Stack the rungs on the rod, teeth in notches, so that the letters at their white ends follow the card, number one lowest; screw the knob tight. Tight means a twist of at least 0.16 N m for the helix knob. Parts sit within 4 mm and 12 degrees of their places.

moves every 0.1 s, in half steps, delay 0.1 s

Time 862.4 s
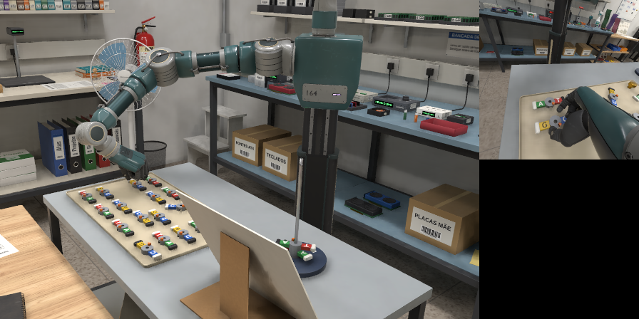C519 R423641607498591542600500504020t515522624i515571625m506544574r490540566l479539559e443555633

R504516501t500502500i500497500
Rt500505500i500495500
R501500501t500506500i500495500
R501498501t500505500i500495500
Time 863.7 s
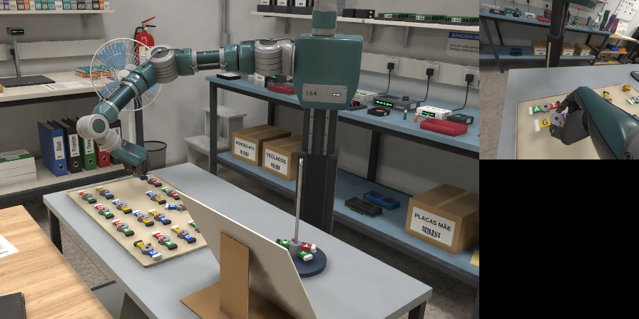C519 R427629603499591542600501501014t515527624i515567626m507544569r490541561l479540555e443550639

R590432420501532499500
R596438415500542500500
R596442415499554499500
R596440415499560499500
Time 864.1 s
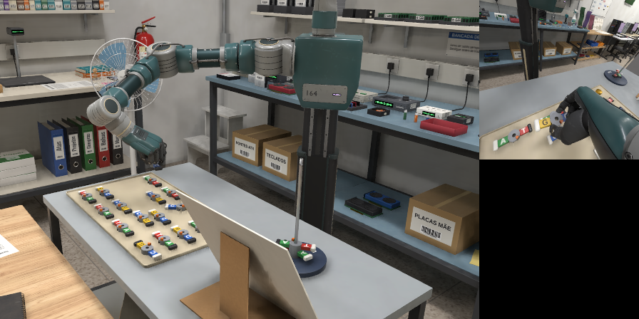C519 R446616586510591541597501475014t515527624i515567626m507544569r490541561l479540555e443548641

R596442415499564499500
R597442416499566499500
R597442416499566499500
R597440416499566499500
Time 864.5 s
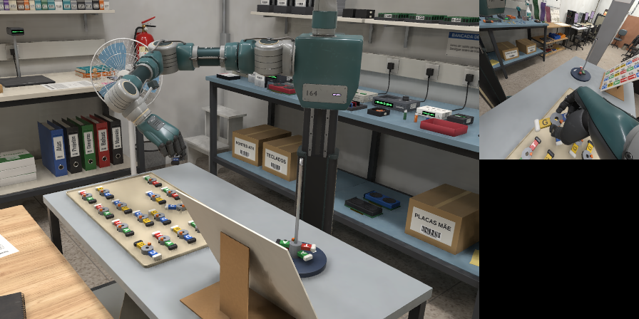C519 R465605569527591533577501436011t515529624i516565625m507544569r490541561l479540555e443547645

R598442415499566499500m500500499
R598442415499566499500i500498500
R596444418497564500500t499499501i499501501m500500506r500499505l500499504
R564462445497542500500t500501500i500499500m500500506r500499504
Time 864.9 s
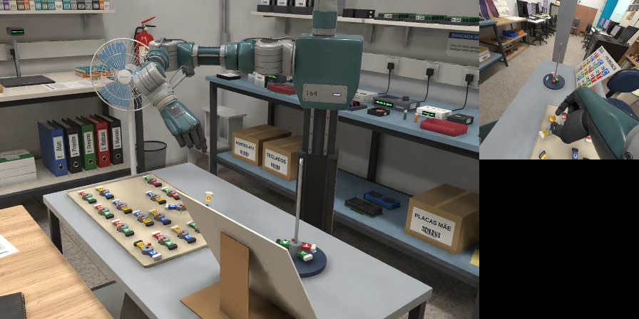C519 R484593551538591519542501409006t515532624i516562625m507544569r490540562l479539556e443546644

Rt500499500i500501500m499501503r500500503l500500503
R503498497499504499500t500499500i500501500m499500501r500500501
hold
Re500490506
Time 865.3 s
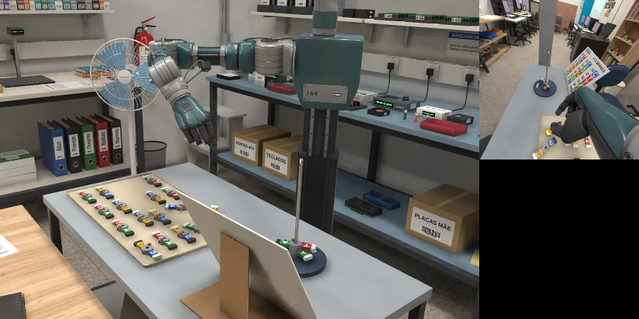C519 R487591548540590515535500406007t515531624i516563625m506544574r490540566l478539559e443546643

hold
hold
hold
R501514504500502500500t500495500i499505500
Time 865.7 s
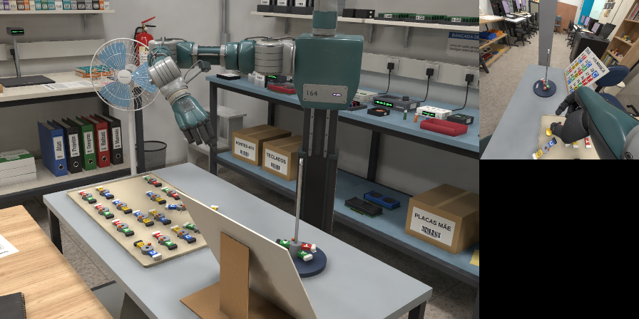C519 R488591548540590515535500406008t515531624i516563625m506544574r490540566l478539559e443545643

R499536507500508500500t500490500i499510500
R496572513500526500500t500490500i499510500
R493598515499544501500i500506500
R493604521499554501500
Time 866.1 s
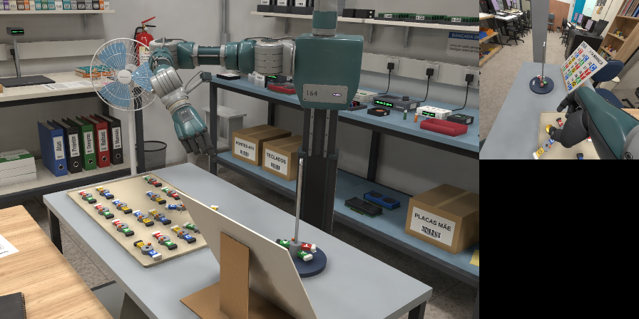C519 R486604550542590509520500402023t515521624i515573625m506544574r490540566l478539559e444546648

R494594520499554501500
R497586517499550501500
R498578513499540501500
R500572511499532501500
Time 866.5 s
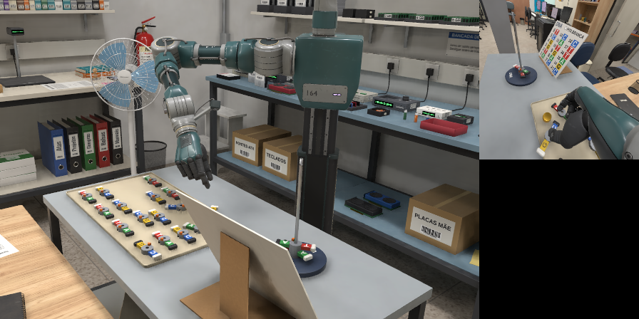C519 R485622552542591494486500401024t515520624i515574625m506544574r490540566l478539559e444546652

R497566511500528500500
R500554508500518500500
R500538506
R503520503
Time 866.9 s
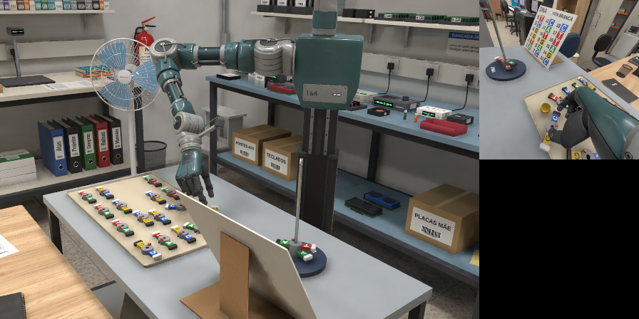C519 R485633554541590489474500403024t515520624i515574625m506544574r490540566l478539559e444548649

hold
hold
hold
hold
R507510504
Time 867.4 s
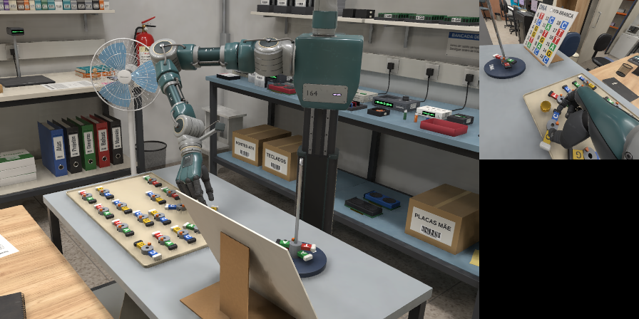C519 R485634554541590489474500403024t515520624i515574625m506544574r490540566l478539559e444548649

R513520507
R513530507
R507532504
R501524501
